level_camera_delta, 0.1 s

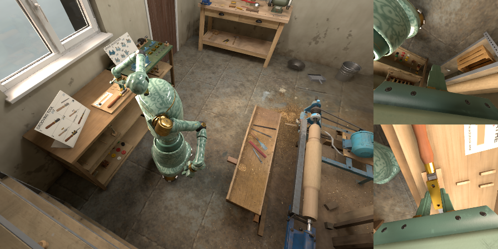R -656 1220 1385, 0 100 1, -90 0 44, 24. L -23 1313 522, -51 86 1, -4 -1 -100, 0. Base. Camera 2059, 0 80 60, 100 0 0

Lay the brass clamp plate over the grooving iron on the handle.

R500514500500500499476 L499499501500500500500 B500500500
